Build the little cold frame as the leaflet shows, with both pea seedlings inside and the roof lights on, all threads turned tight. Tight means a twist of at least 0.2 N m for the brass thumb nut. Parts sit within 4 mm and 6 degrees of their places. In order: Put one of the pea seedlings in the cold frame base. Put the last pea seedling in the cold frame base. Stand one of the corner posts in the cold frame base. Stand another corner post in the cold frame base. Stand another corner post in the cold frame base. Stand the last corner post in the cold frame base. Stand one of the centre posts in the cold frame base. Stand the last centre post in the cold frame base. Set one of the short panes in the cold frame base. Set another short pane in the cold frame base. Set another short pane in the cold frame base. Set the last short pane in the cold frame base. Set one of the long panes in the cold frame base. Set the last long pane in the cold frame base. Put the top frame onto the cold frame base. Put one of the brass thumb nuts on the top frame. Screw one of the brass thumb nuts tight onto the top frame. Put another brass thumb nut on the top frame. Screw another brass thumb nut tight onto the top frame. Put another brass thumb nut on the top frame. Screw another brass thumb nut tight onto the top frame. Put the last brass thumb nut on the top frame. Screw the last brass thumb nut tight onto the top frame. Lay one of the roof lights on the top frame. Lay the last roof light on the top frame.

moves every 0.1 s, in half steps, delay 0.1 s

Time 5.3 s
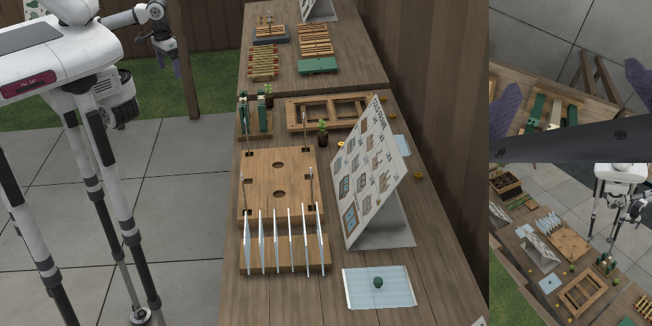C534 R406691680500600499442501581110e319653674

hold
R500494500
R500486500
R508476498
R522468495
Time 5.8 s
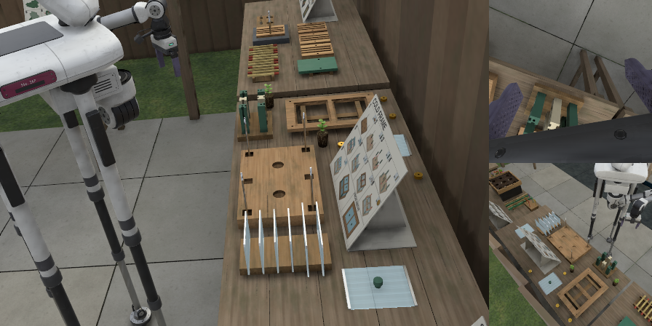C534 R406688680500600499442501581110e320652674

R544478489500502500500
R568500484e563492542
R587518480500502500500e584504558
R599526479500502500500e593494552
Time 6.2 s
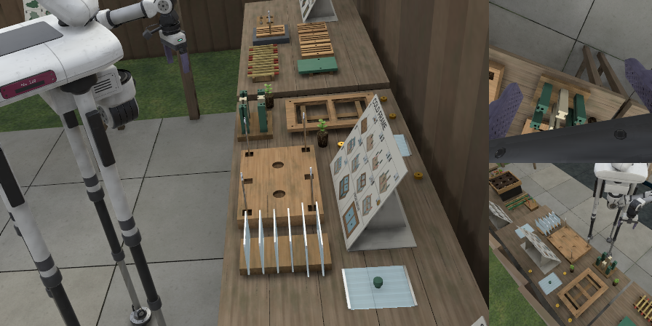C534 R420687677500600499443501582110e333649682

R603528475500504500500
R603528475500504498500
R605528475e611516541
R605526477500502498500e615522537
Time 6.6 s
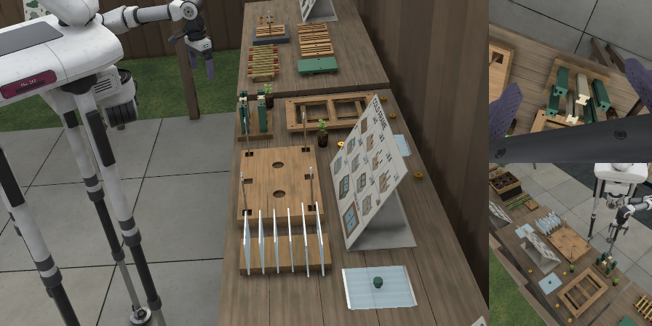C534 R442693671499600499445500583110e355648691

R607528475500504498500
R605528475
R605528475502502498500
R607526477502504498500e612524501
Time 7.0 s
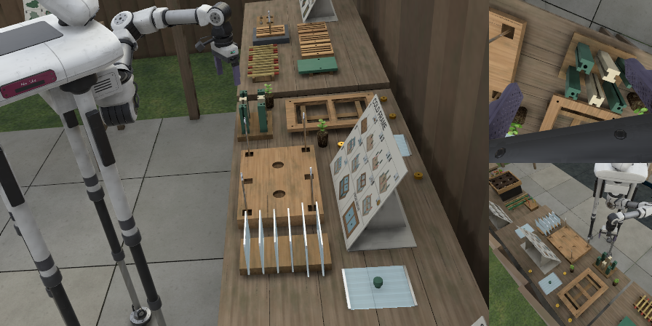C534 R467699665499600500447500585110e380649693

R607526477e612544501
R607528477500502498500e608538491
R607528477500502498500e601520477
R607526475500504498500
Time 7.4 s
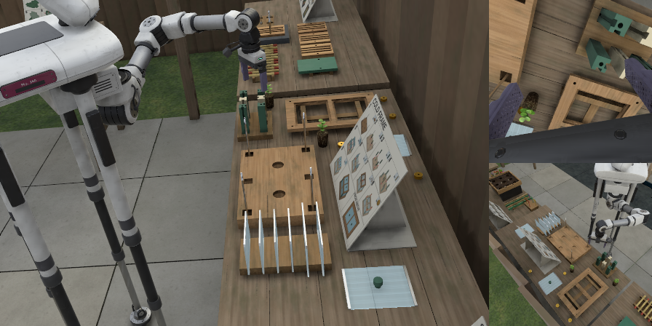C534 R487705661499600500448500585110e403656690

R607526477
R607528477500502498500
R607528477500502498500
R607528477500504498500
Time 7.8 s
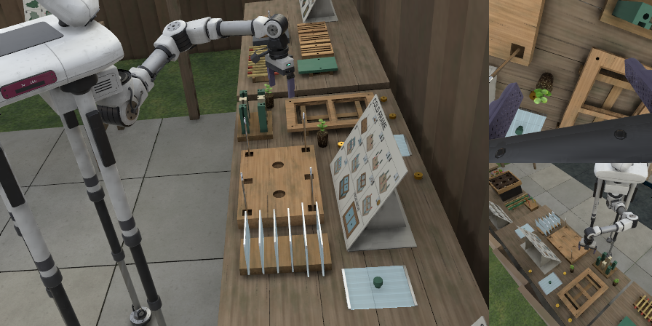C534 R510710655499600499450500586110e424661681

R605532479
R603536479502502498500
R592548482502502498500
R574566486
